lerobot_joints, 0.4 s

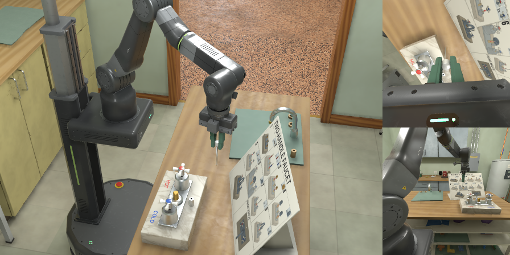R joints 29 40 64 0 76 76, 531 -340 223, 0 0 -100, 96 -27 0, 14. Torso joints 503. Base. Camera 710 -1483 1171, -18 77 -61, 98 22 0
{"j1.pos": 29.4, "j2.pos": 40.2, "j3.pos": 64.1, "j4.pos": 0.1, "j5.pos": 75.7, "j6.pos": 76.4, "grip.pos": 13, "t1.pos": 503.0, "forward.pos": 0.0, "left.pos": 0.0, "turn_left.pos": 0.0}

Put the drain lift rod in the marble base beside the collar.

{"j1.pos": 39.7, "j2.pos": 44.3, "j3.pos": 58.9, "j4.pos": -0.2, "j5.pos": 76.7, "j6.pos": 66.2, "grip.pos": 0, "t1.pos": 502.9, "forward.pos": 0.0, "left.pos": 0.0, "turn_left.pos": 0.0}
